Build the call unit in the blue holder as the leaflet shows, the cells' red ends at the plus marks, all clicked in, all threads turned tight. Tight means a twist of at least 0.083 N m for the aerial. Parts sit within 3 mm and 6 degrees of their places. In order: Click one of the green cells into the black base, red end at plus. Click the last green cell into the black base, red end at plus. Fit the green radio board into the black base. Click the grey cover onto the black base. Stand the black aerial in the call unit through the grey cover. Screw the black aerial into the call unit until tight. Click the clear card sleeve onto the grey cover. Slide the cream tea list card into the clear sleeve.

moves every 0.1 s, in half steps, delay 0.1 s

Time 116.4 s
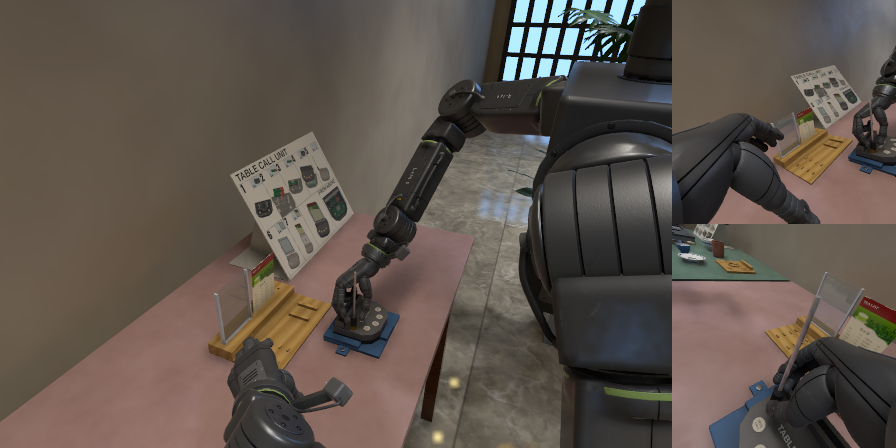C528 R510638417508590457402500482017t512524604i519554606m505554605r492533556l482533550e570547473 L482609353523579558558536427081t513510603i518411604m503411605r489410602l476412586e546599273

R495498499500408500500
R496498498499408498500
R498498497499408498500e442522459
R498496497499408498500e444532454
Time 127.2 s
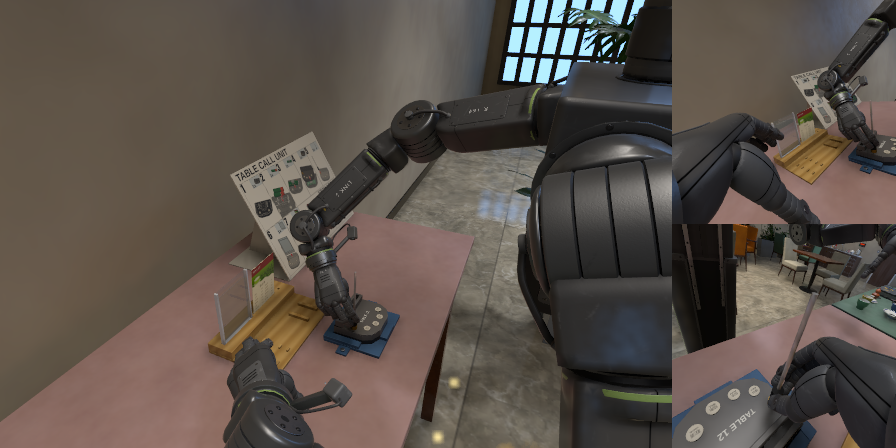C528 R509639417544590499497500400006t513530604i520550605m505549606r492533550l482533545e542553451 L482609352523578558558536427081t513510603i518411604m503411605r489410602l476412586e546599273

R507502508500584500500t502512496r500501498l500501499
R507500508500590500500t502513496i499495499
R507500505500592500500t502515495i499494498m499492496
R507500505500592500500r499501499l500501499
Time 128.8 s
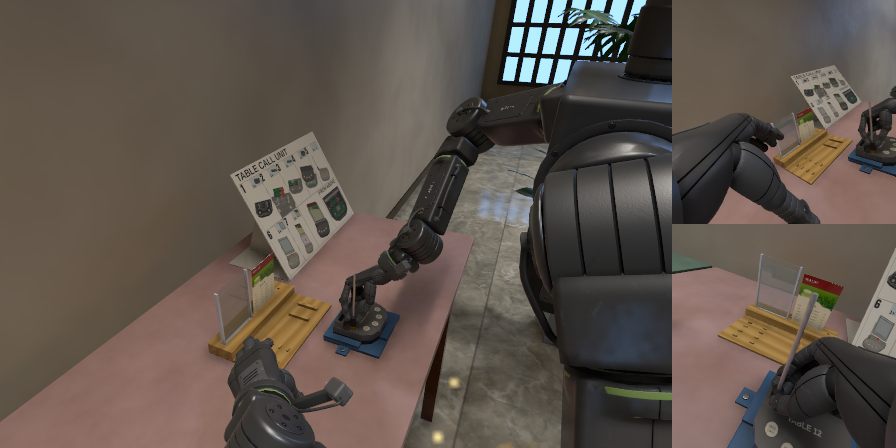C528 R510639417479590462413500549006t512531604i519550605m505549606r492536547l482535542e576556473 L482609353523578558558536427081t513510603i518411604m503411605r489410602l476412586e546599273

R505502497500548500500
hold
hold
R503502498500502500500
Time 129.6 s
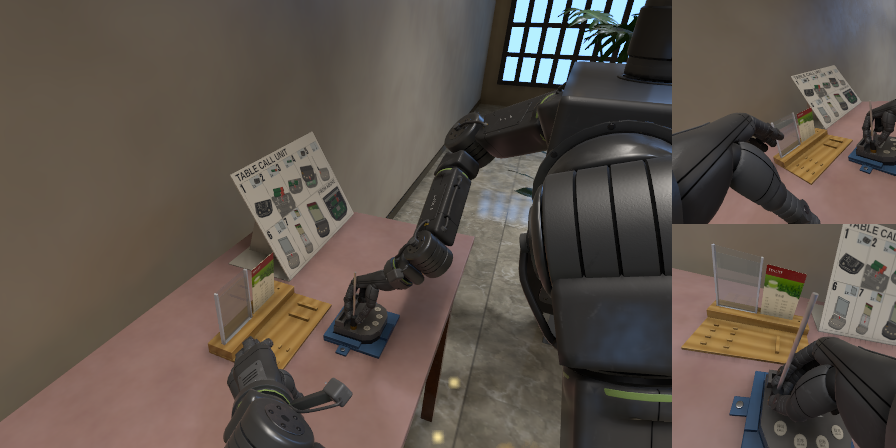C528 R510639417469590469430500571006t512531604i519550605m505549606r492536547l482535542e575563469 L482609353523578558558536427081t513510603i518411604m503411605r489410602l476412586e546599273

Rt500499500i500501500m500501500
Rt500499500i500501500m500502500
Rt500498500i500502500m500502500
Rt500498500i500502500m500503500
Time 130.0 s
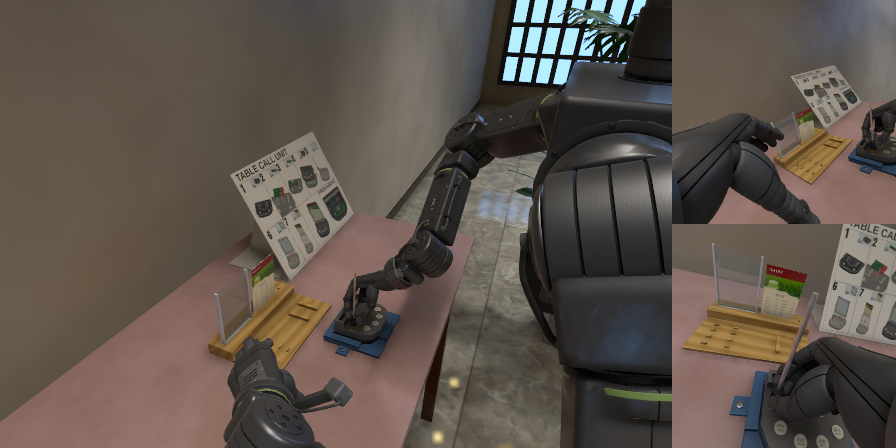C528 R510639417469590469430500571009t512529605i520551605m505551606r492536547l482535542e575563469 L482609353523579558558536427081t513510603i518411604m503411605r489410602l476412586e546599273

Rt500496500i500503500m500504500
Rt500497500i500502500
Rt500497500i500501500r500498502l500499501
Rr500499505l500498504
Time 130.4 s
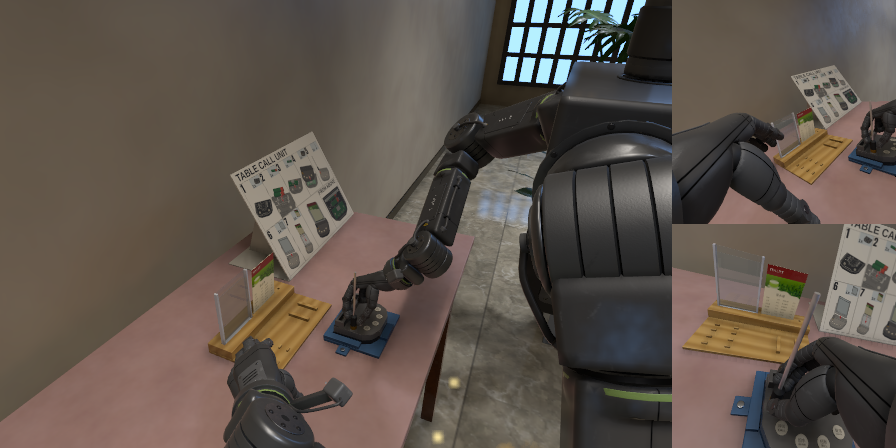C528 R510639416469590469430500571016t512526605i520554605m505555606r492535547l482535542e575563469 L482609353523578558558536427081t513510603i518411604m503411605r489410602l476412586e546599273

Rl500499503
Rm500499500r500500503l501499505
R503496501500496500500r500501503
R501496502500470500500r500501503l501499503
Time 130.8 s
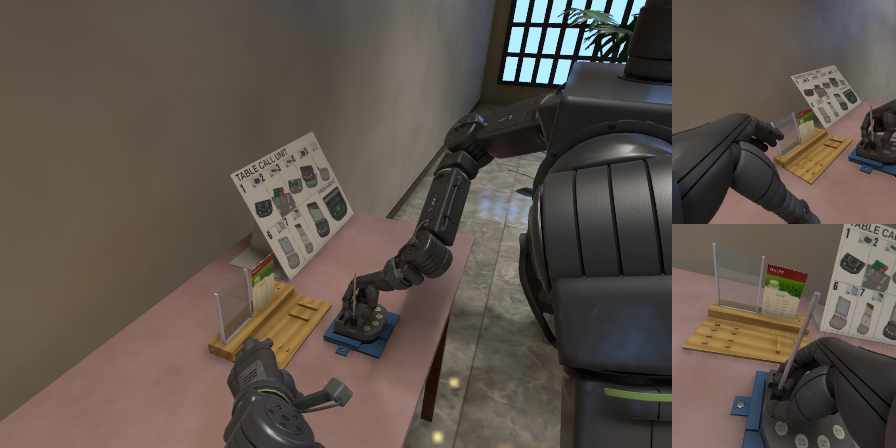C528 R510639416469590469430500571017t512525604i520554605m505555606r492534551l482533547e575563469 L482609353523578558558536427081t513510603i518411604m503411605r489410602l476412586e546599273

R499494503500442500500r500500503l500499502e514454524
R496496505500420500500l500500502
R497496506500412500500l500500501
R496498505500408500500r500499501e485440513
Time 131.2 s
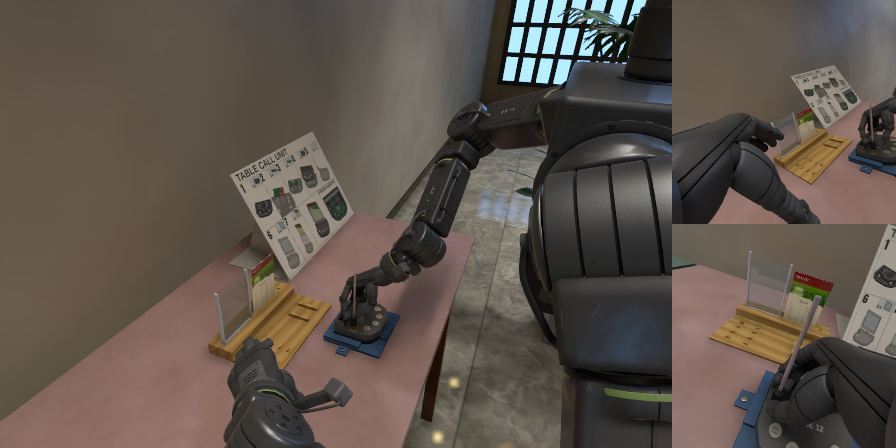C528 R510639416480590461411500546017t512524605i520554605m505554606r492534555l482533550e576558472 L482609353523578558558536427081t513510603i518411604m503411605r489410602l476412586e546599273

R497496502500408500500
R496496500500406500500
R497496502500408500500
R496498500500408500500
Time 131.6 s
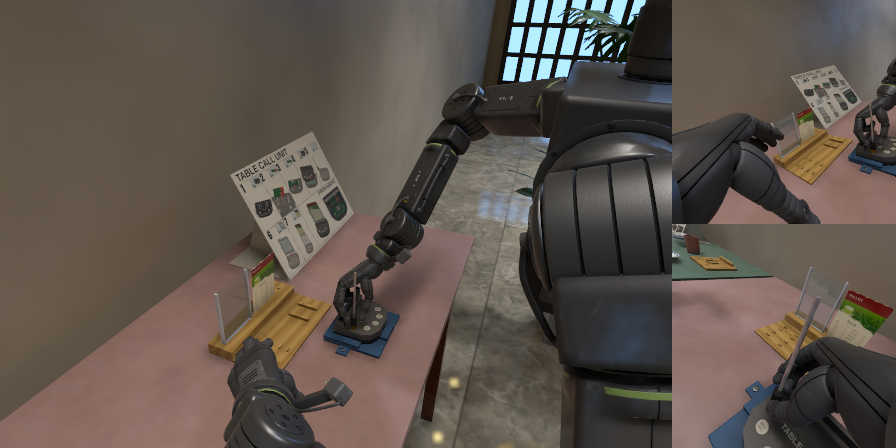C528 R510638417502590457400500495017t512524605i520554605m505554606r492534556l482533550e573549474 L482609353523579558558536427081t513510603i518411604m503411605r489410602l476412586e546599273

R496498500500408500500e439484475
R496498500499408498500
R496498498499408498500
R498498497499408498500e442522459
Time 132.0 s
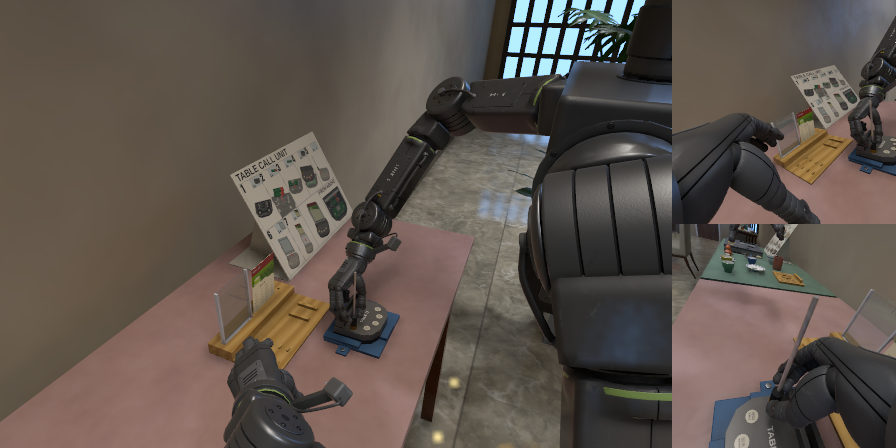C528 R509638417524590464416500445017t512524605i520554605m505554606r492534556l482533550e563545470 L482609353523579558558536427081t513510603i518411604m503411605r489410602l476412586e546599273

R499498494500408500500e447534456
R500498496502408499500
R500500496502408499500
R499500494502408499500
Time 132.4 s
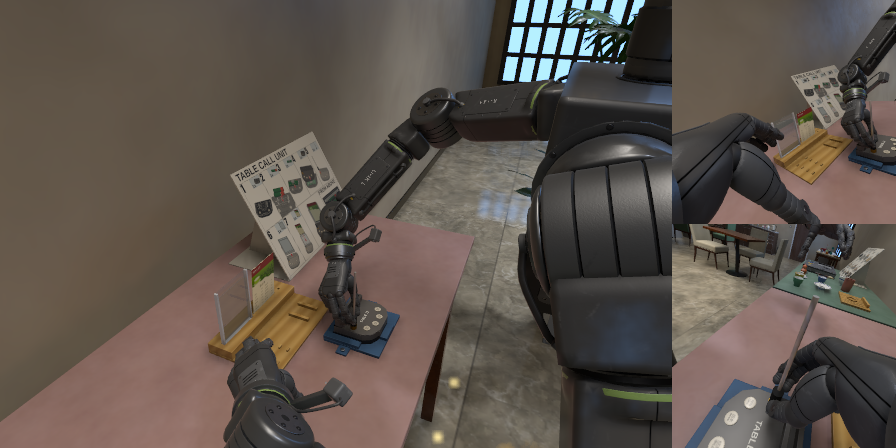C528 R509638417539590481456500410017t512524605i520554605m505554606r492534556l482533550e554549463 L482609353523579558558536427081t513510603i518411604m503411605r489410602l476412586e546599273

R501500493500414500500
R501498495500438500500
R502498496
hold
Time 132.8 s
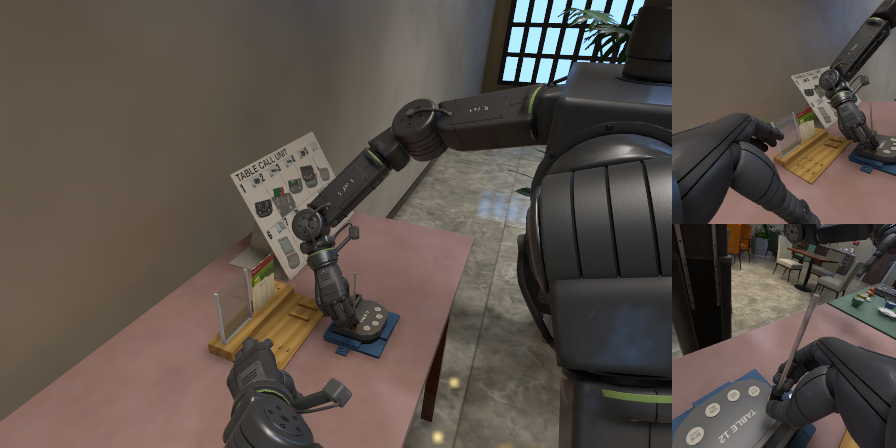C528 R509639417543590500499500400017t512524605i520554605m505554606r492534556l482533550e543553452 L482610352523578558558536427081t513510603i518411604m503411605r489410602l476412586e546599273

hold
R503500501
hold
hold
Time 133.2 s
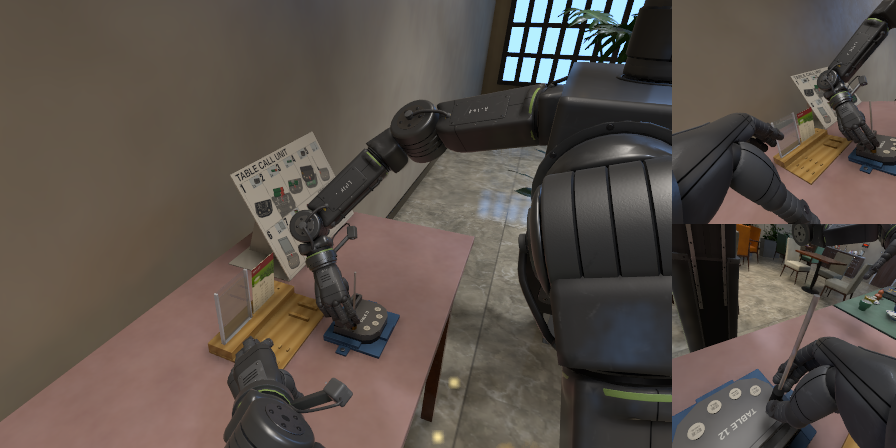C528 R509639417544590501501500400017t512524605i520554605m505554606r492534556l482533550e542553451 L482609353523578558558536427081t513510603i518411604m503411605r489410602l476412586e546599273

Rt501505500i500496500m500494500
hold
Rt500505500i500496500m500494499
Rt500505500i500496500m500499499
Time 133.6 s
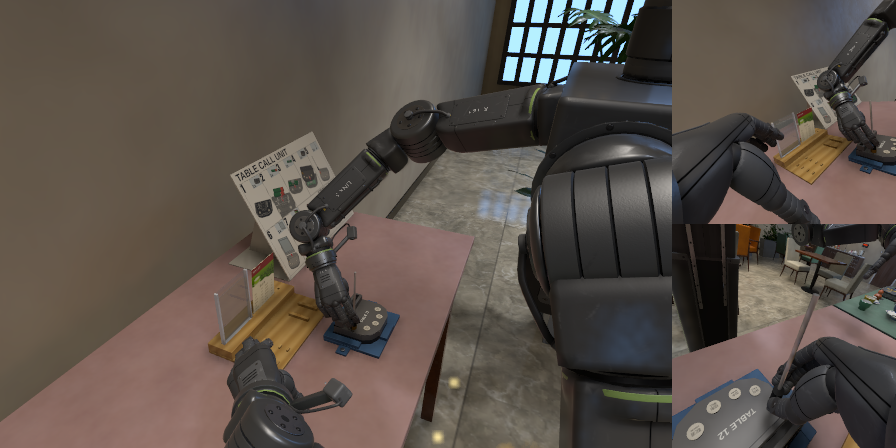C528 R509639417544590501501500400010t513528605i520551605m505550606r492534556l482533550e542553451 L482609353523578558558536427081t513510603i518411604m503411605r489410602l476412586e546599273

Rt500500499i500495500
Rt500503499i500499500m500497499
Rt501508497i499497498m500494498r500500499l500500499
Rt501511497i499496498m500493498r500500497l500500498
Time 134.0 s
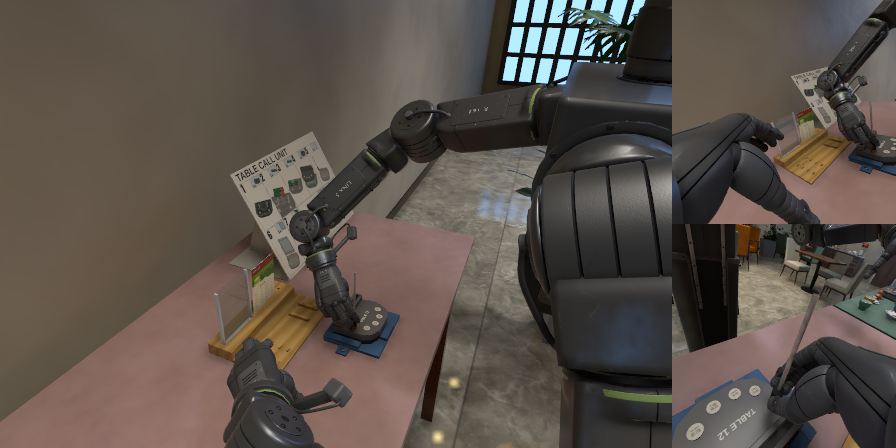C528 R509639417544590501501500400008t513529604i520550606m505550606r492534556l482533550e542553451 L482609353523578558558536427081t513510603i518411604m503411605r489410602l476412586e546599273

Rl501500498
Rl501500498
Rm499493497r500500498l501501498
Rr500500498
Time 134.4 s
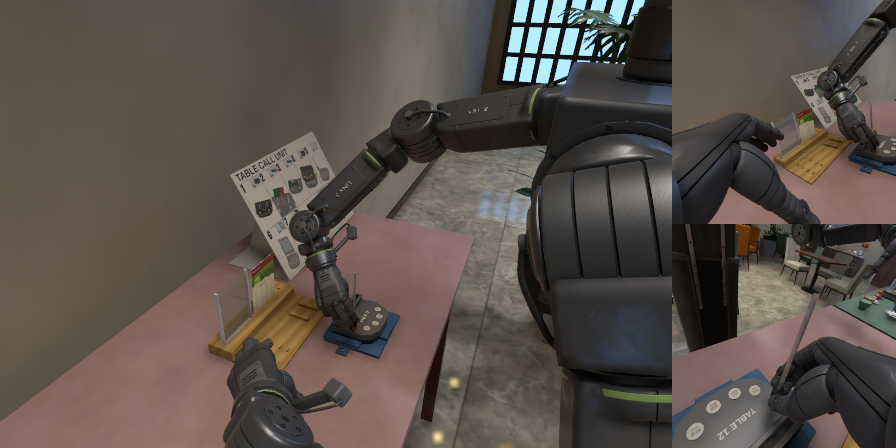C528 R509639417544590501501500400006t513530604i520549605m506549606r492533553l483533548e542553451 L482609353523578558558536427081t513510603i518411604m503411605r489410602l476412586e546599273

Rr500500498l500500498
hold
R503500501500516500500r500500498l500500498
R504502502500544500500
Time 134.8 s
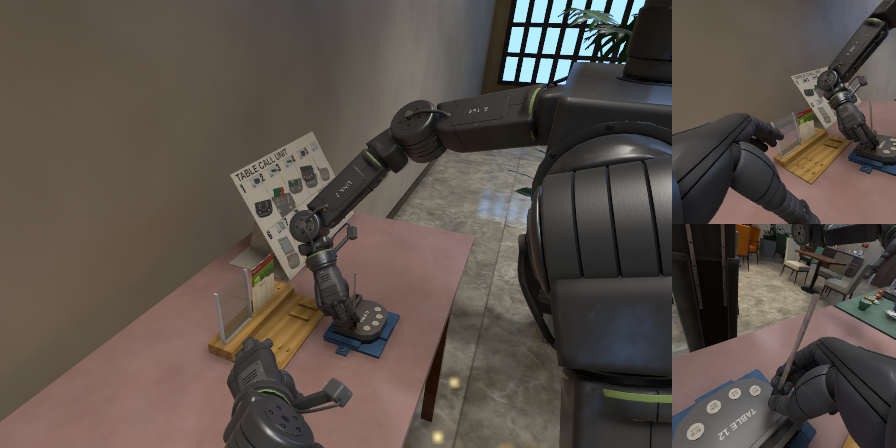C528 R509639417544590501501500400006t513530604i520549605m505549606r492533551l482533546e542553451 L482609353523578558558536427081t513510603i518411604m503411605r489410602l476412586e546599273

R505502504500570500500
R506502506500584500500t501510496i499496498r500501498l500501499
R506500506500590500500t501512496i499495498m500493497l500501499
R506500506500592500500t502514495m500492496
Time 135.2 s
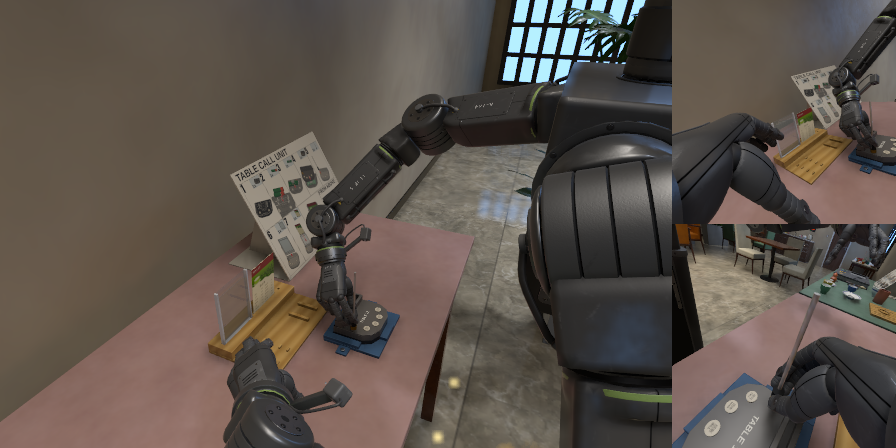C528 R509639417541590485464500407006t513530604i520549605m505549606r492534549l482534544e549552458 L482609353523578558558536427081t513510603i518411604m503411605r489410602l476412586e546599273

R506500506500594500500i499494498r499501499l500501499
R507500505498594501500
R509500504498592501500
R511500503500592500500m499491496r500501499
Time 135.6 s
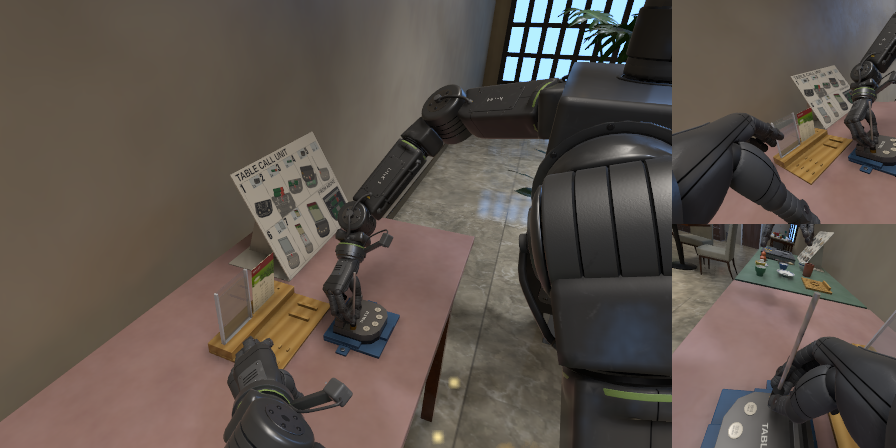C528 R509639417527590466422500437006t513530604i520549605m506549606r491535547l482535543e561549468 L482609353523578558558536427081t513510603i518411604m503411605r489410602l476412586e546599273

R510500501500592500500
R510500501500592500500
R509500500500592500500
R509500500500592500500e537528509
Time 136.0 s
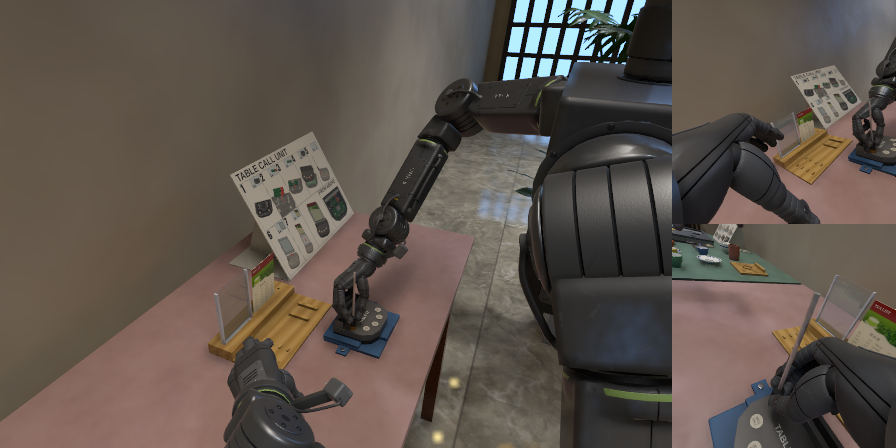C528 R509639417506590457401500485006t513530604i520549605m505549606r492536547l482535543e568546472 L482609353523578558558536427081t513510603i518411604m503411605r489410602l476412586e546599273

R511500499500592500500e548556503
R511500499500592500500
R511502499499592498500
R510502497500592500500e502570476
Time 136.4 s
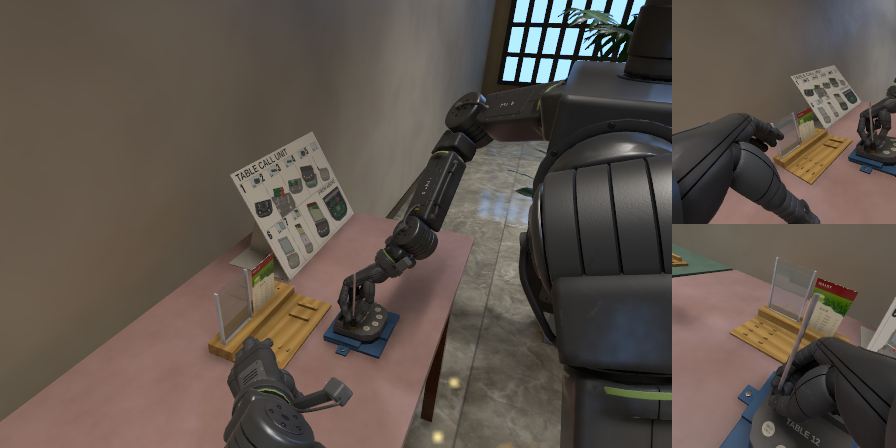C528 R510639417484590459407500537006t513530604i520549605m505549606r492536547l482535543e575553473 L482609353523578558558536427081t513510603i518411604m503411605r489410602l476412586e546599273

R507500496500576500500
R505500497500548500500
R503500498500522500500
hold
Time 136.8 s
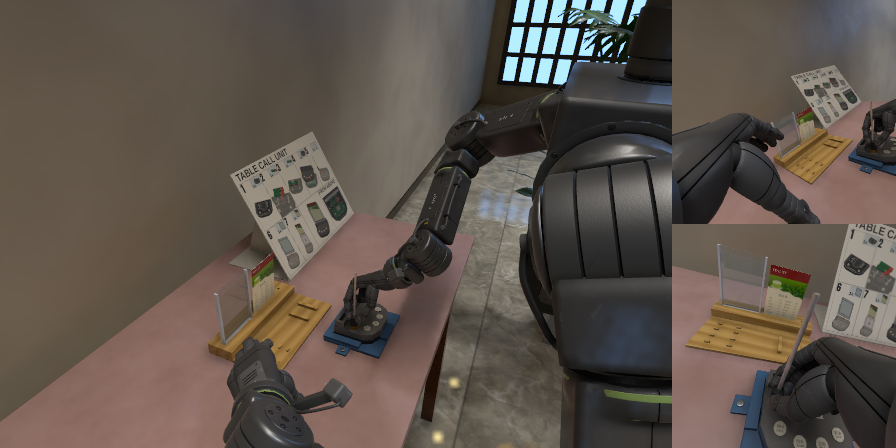C528 R510639417470590468428500570006t512530604i520549605m505549606r492536547l482535543e575563470 L482609352523578558558536427081t513510603i518411604m503411605r489410602l476412586e546599273

Rt502512496i498495498m500492496
Rt503513495i498494498m500491496
Rt502510497i499495499m500493497
Rt500504499i500498499m499498499
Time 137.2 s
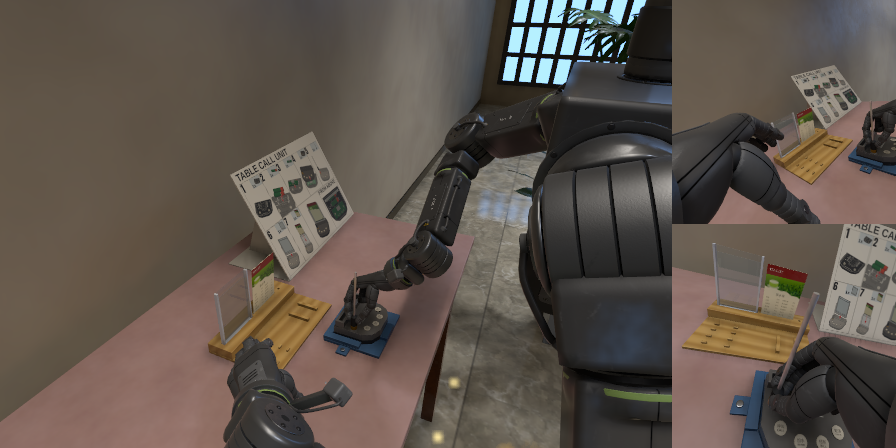C528 R510639417469590469429500571006t512530604i520549605m506549606r492536547l482535543e575563469 L482609353523578558558536427081t513510603i518411604m503411605r489410602l476412586e546599273

R500498500t500499500i501500500m499500500
Rt500499500i500501500m499501500
R500498500500496500500t500498500i500502500m500502500
R498498501500468500500t500498500i500503500m500503500
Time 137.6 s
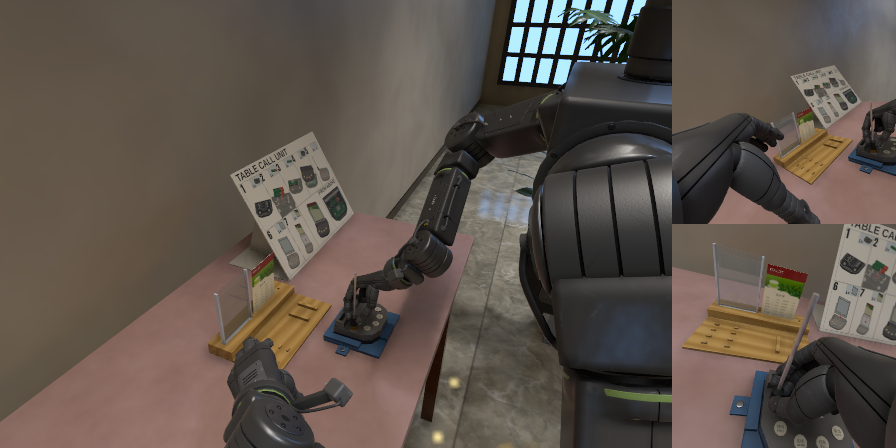C528 R510639417469590469429500571009t512529604i521550605m505550606r492536547l482535543e575563469 L482609353523578558558536427081t513510603i518411604m503411605r489410602l476412586e546599273

R497498502500438500500t500497500i500504500m500504500e514454524
R496498505500414500500t500497500i500502500
R498498504500404500500m500503500r500498502l500499501e497432523
R498498504498400501500i499501500m500501500r500498505l501497503
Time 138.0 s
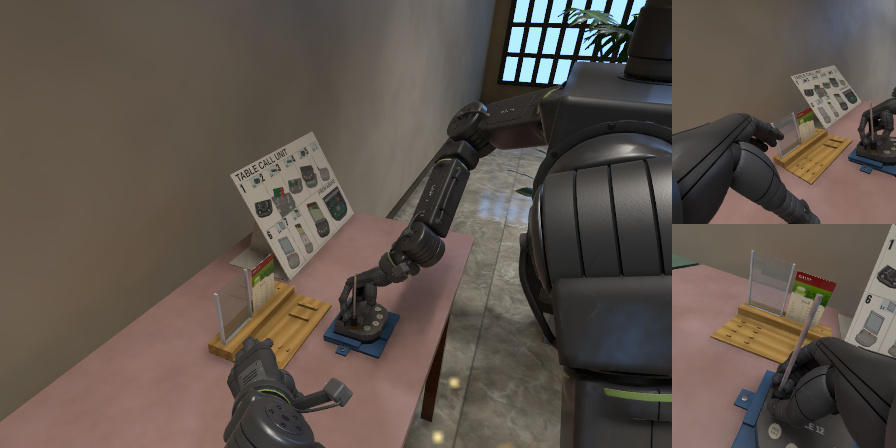C528 R510639417482590461410500543015t512526604i521553605m505554606r492536547l482535543e576558472 L482609353523578558558536427081t513510603i518411604m503411605r489410602l476412586e546599273

R497496502498398501500r500499505l500498504
R495496503500398500500
R494496501500400500500r500500502l500500502
R494496501500400500500e430476473
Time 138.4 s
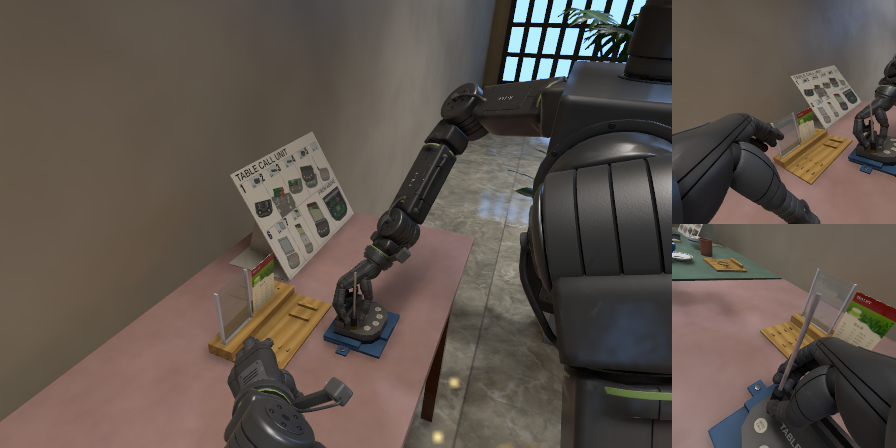C528 R510639417505590457401500488017t512525604i520554605m505555606r492534552l482533547e572549473 L482609353523579558558536427081t513510603i518411604m503411605r489410602l476412586e546599273

R495496499500400500500t501499500r500500502l501500501
R496498498500400500500r500500502l501500501e432506461
R496498498502400499500l500500501e436520456
R498498497502400499500r500500502l500500501e440536451
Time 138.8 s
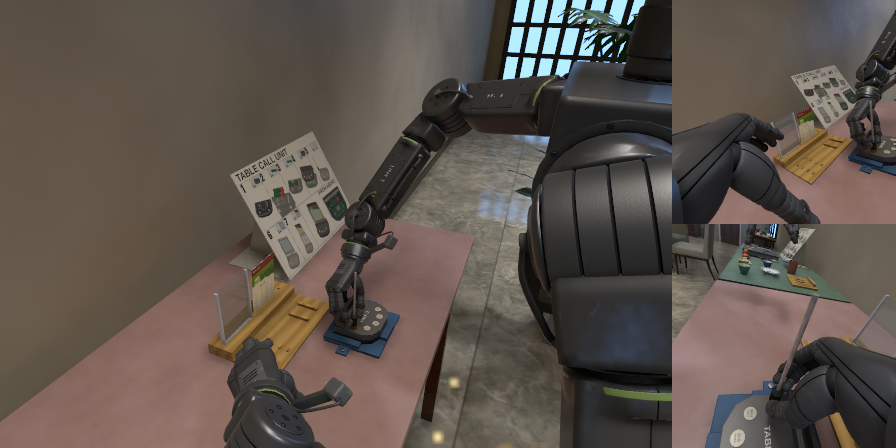C528 R509639417528590466423499436017t513524604i520554605m505555606r492534554l482533548e561546469 L482609353523579558558536427081t513510603i518411604m503411605r489410602l476412586e546599273

R498498497501406497500l500500502
R501498497501432497500
hold
hold
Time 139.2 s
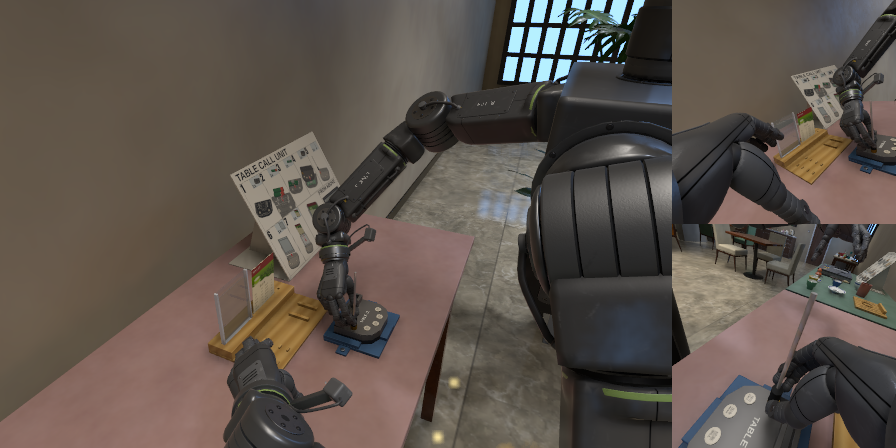C528 R509639417541590484462500407018t513524604i520554605m505555606r492534555l482533550e551551461 L482609353523579558558536427081t513510603i518411604m503411605r489410602l476412586e546599273

hold
hold
hold
R503500498t500504500i500495500m500494499
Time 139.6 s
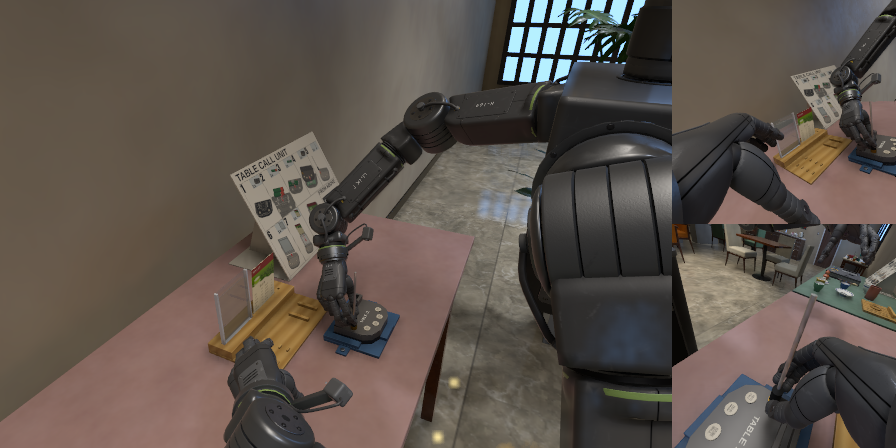C528 R509639417541590485465500406018t513524604i520554605m505555606r492534555l482533550e550551459 L482609353523579558558536427081t513510603i518411604m503411605r489410602l476412586e546599273

hold
Rt500504500i500495500
R504500500t500504500i500495500m500495500
Rt500504500i500495500m500501500
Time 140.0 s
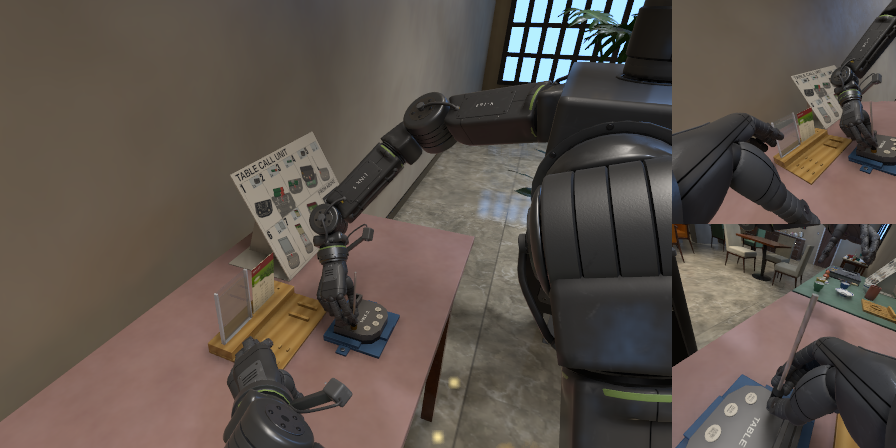C528 R509639417541590485465501406009t513528604i520550606m505550605r492534555l482533550e550551459 L482609353523578558558536427081t513510603i518411604m503411605r489410602l476412586e546599273

Rt500501500i500499500m501500500
Rt501512496i498494497m500494497r500500499l500500499
Rt503523490i497488495m499487494r500500497l500500498
Rt503523490i497487495l501500498
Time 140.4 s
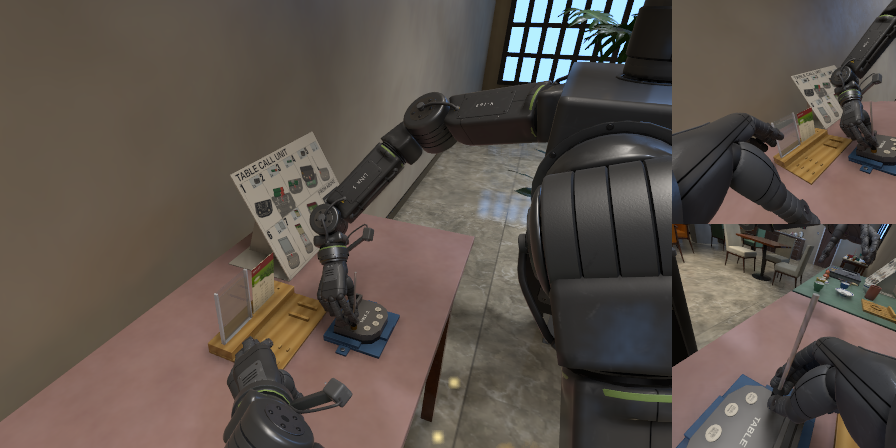C528 R509639417541590485465501406006t513530604i520549605m505549605r492534555l482533550e550551460 L482609353523578558558536427081t513510603i518411604m503411605r489410602l476412586e546599273

R503500501500504500500i498487495m499487494l501500498
R502500503500522500500t504525488i498486494m500485493r500500498l501501498
R502502503500544500500t505528485i497486493m501484491r500500498
R505502504500562500500t506531483i496485493m502482490r500500498l500500498
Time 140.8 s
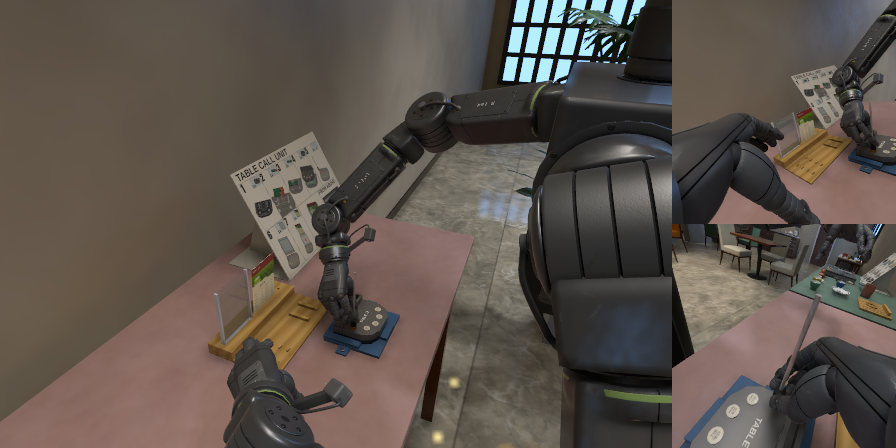C528 R509639417540590483459500409003t512531604i521546605m500548605r492534552l483533547e551551460 L482609352523578558558536427081t513510603i518411604m503411605r489410602l476412586e546599273

R505502504500570500500r500500498l500500498
R505502504500574500500t506529484i499482491r500500498
R505502504500570500500i500481491r500500498l500500498
R505500504500552500500
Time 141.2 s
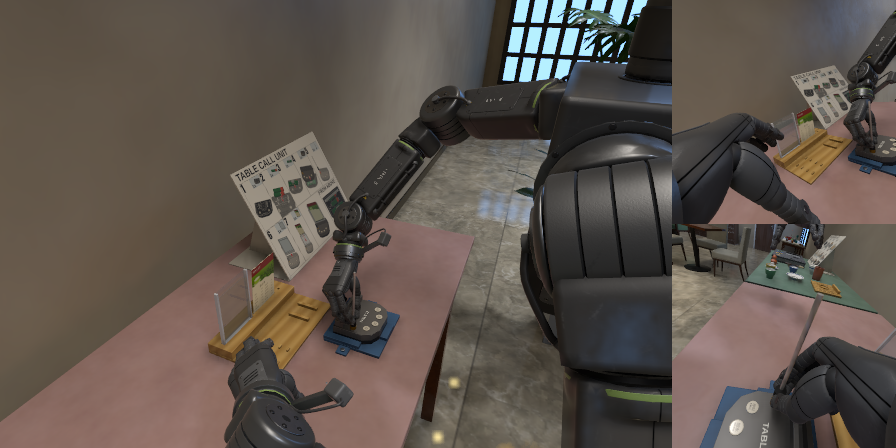C528 R510639417531590469428500431005t511532603i516549606m505550606r492534550l482533545e559549467 L482609352523578558558536427081t513510603i518411604m503411605r489410602l476412586e546599273

hold
Rt507525487i496486493m499481489r500501499l500501499
Rt506520491i496489495m499482490
Rt507524488i495487494m499481489r500501499
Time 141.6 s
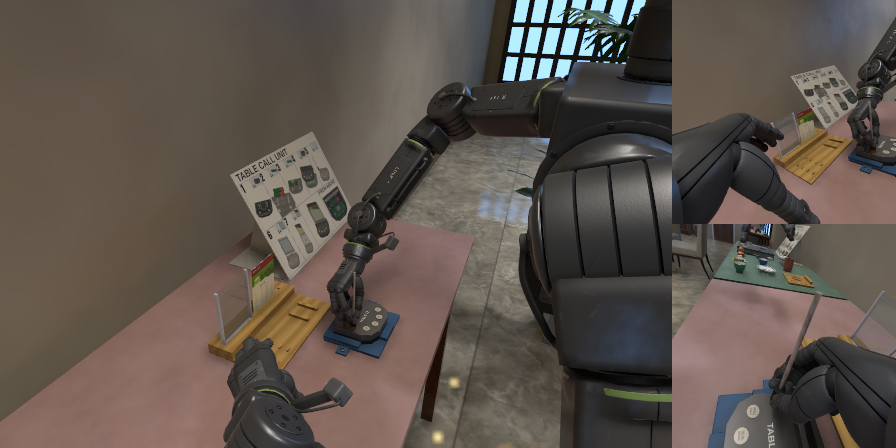C528 R510639417525590464417500444003t510533603i521546605m505550606r492534548l482534544e564548470 L482609353523578558558536427081t513510603i518411604m503411605r489410602l476412586e546599273

Rt508527486i496485493m500480488l500501499
R501502502500514500500t509528485i496484492m502480488r499501499
R504502502500536500500m501479487
R505502504500544500500i498481491
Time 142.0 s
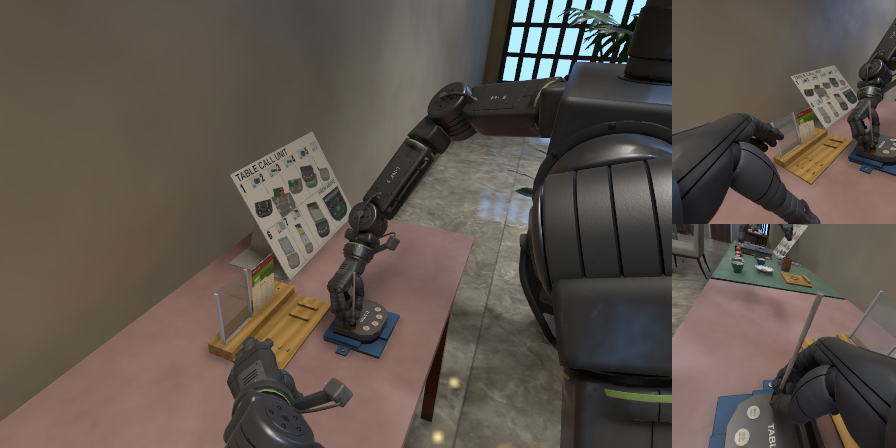C528 R510639417523590463415500447004t510533603i518548606m504550606r492535547l482535543e564548470 L482609353523578558558536427081t513510603i518411604m503411605r489410602l476412586e546599273

R504500502r500501499
R502500503500516500500
hold
hold
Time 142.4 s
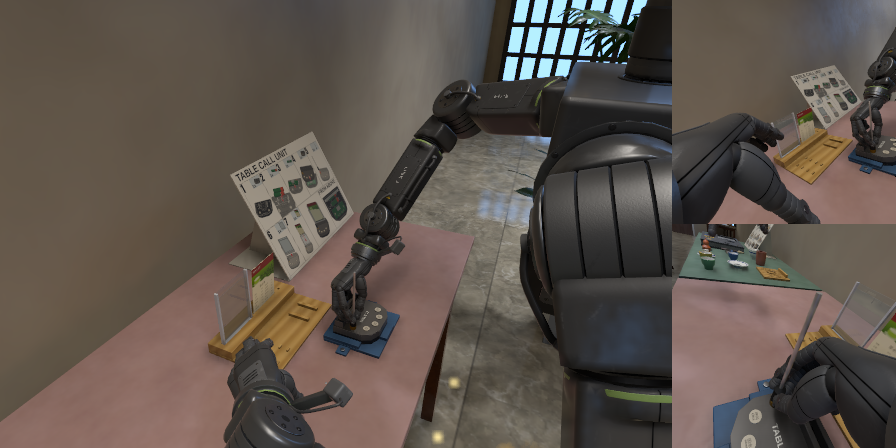C528 R510639417517590460407500462002t509533603i521546605m504550606r491536547l482535542e567547472 L482609353523578558558536427081t513510603i518411604m503411605r489410602l476412586e546599273

Rt511527485i495484492
R503500501500504500500
R503500501500520500500
R504500502500536500500
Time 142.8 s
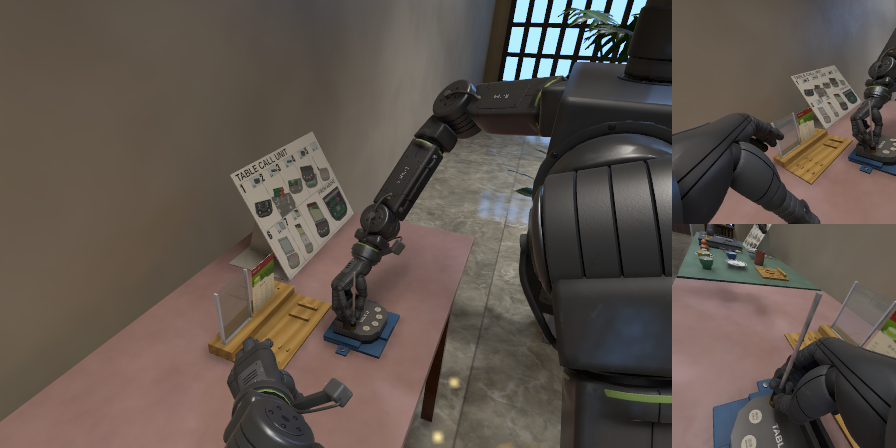C528 R510639417516590459407500463002t509533603i521546605m504550606r491536547l482535542e567547472 L482609353523578558558536427081t513510603i518411604m503411605r489410602l476412586e546599273

R504500502500534500500t512527485m499478486
hold
hold
Rt513526486i495483491m498477485
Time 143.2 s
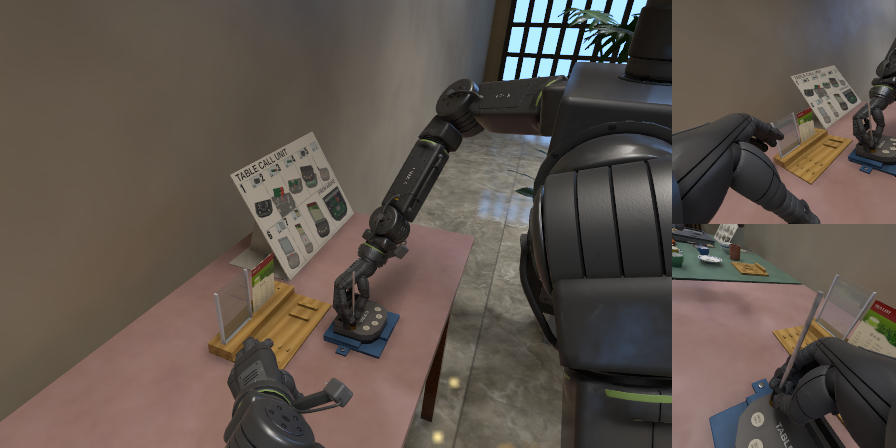C528 R510639417509590458402500479002t509534602i521546605m505551606r491536547l482535542e569547473 L482609353523578558558536427081t513510603i518411604m503411605r489410602l476412586e546599273

hold
hold
R503500501500520500500t514527486i495482491
R505500501500538500500
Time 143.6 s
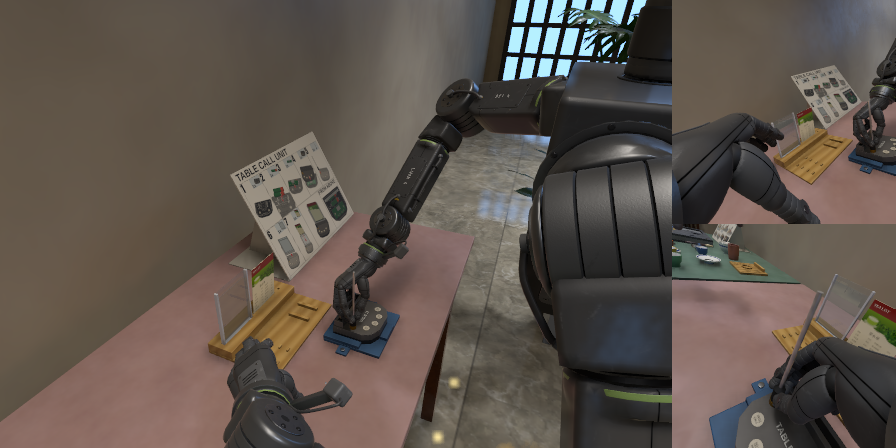C528 R510639417509590457402500479002t509534603i521546605m506551606r491536547l482535542e569547473 L482609353523578558558536427081t513510603i518411604m503411605r489410602l476412586e546599273

R505500501500536500500
Rt515527485
hold
R502502503499504498500
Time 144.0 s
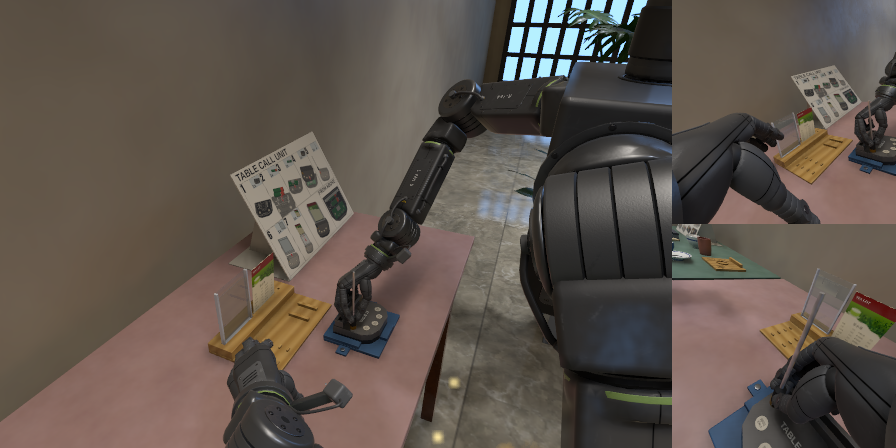C528 R510639417502590457400500496003t510533603i520547605m505551606r491536547l482535542e570547473 L482609352523578558558536427081t513510603i518411604m503411605r489410602l476412586e546599273

hold
hold
hold
R504500502498520501500
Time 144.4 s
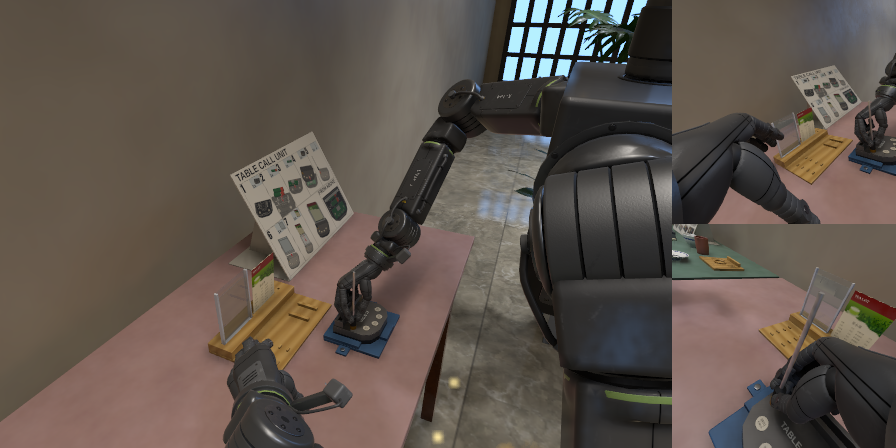C528 R510639417502590457400500497003t511533603i520547605m505551606r491536547l482535542e570547473 L482609352523578558558536427081t513510603i518411604m503411605r489410602l476412586e546599273

R504500502498536501500
R505500504500536500500
Rt515528484i497483491m498476484
Rt505526486i498487493
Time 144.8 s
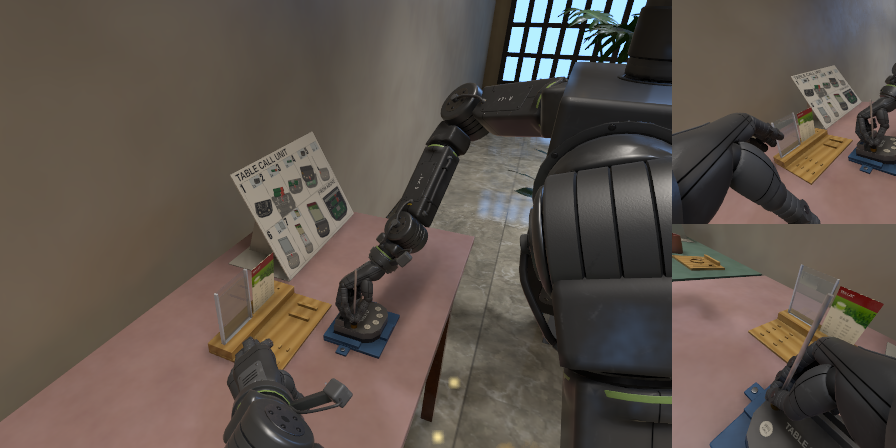C528 R509639416494590457401500512000t523537602i518543604m505547604r491536547l482535542e572549473 L482609352523578558558536427081t513510603i518411604m503411605r489410602l476412586e546599273

Rt492520489m499486493
Rt488512494m499486494
Ri499489494
Rt496506497i500494497m500492496
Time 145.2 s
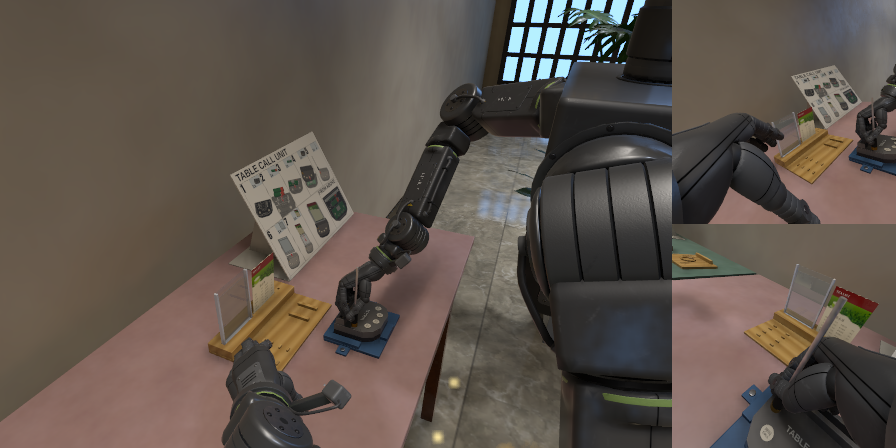C528 R509639416493590458401499514000t526546597i517541603m504545603r491536547l482535542e572549473 L482609352523578558558536428081t513510603i518411604m503411605r489410602l476412586e546599273

Rt501500500i500499500m500499499
Rt500499500i499501500m500500499
Rt500498500i499501500m500501499
Rt499498500i500501499m500501499
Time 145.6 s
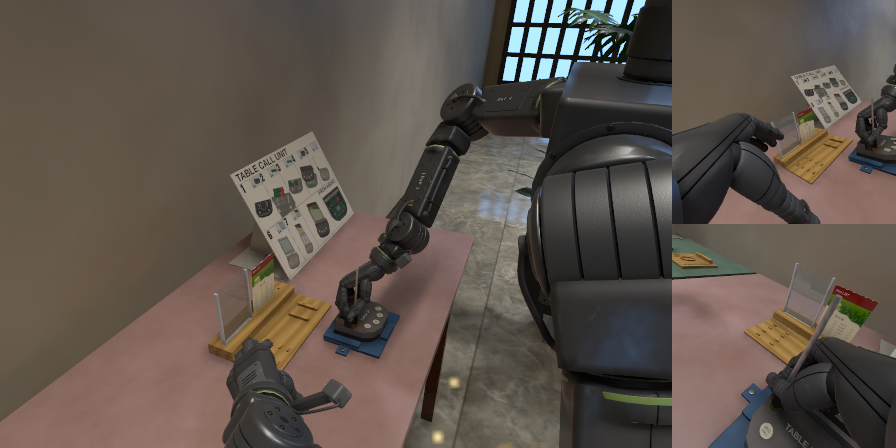C528 R509639416494590457401500514000t528545598i518544604m505548604r491536547l482535542e572549473 L482610352523578558558536427081t513510603i518411604m503411605r489410602l476412586e546599273

Rt499497500i499500499m500501499
R505502504t499495501i499501499m500502499
Ri499499498
Rt498496501i499498498m500501500
